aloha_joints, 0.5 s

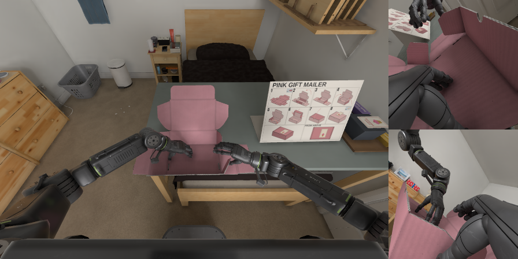R joints 10 55 -45 102 -28 32 67, 413 -121 877, 26 66 -71, 27 65 71, 81, tips 13 -12 103, 18 89 104, 3 90 105, -10 90 102, -24 88 86. L joints 35 37 -61 95 72 -53 -40, 446 66 813, 1 -3 -100, -17 98 -3, 81, tips 13 10 102, 18 -89 104, 3 -89 105, -11 -91 102, -23 -88 86. Torso joints 773. Base. Head 0 52. Camera 125 -1 1436, 62 0 -79, 0 -100 0
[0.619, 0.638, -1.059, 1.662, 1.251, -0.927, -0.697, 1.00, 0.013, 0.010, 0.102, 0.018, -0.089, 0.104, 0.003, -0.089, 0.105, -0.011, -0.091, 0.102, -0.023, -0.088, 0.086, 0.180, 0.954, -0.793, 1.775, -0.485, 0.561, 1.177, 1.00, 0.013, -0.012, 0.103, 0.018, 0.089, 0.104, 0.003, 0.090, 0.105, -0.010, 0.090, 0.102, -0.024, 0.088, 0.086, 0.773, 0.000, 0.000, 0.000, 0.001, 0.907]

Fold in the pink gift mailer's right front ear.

[0.618, 0.627, -1.070, 1.637, 1.244, -0.933, -0.700, 0.90, 0.014, 0.006, 0.103, 0.018, -0.090, 0.104, 0.004, -0.079, 0.107, -0.011, -0.090, 0.102, -0.023, -0.088, 0.086, 0.452, 0.793, -1.048, 1.659, -0.663, 0.774, 1.309, 1.00, 0.012, -0.010, 0.103, 0.017, 0.090, 0.104, 0.003, 0.089, 0.105, -0.010, 0.090, 0.102, -0.024, 0.088, 0.086, 0.772, 0.000, 0.000, 0.000, 0.001, 0.907]
